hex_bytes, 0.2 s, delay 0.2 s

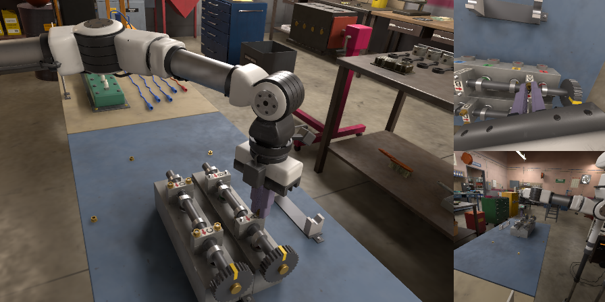R 87 403 457, 0 100 0, 72 0 -69, 9. Base. Camera 530, 3 52 85, 100 -6 0

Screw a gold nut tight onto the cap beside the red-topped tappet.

7FB80C8017FE7FCCAFFEE800800800
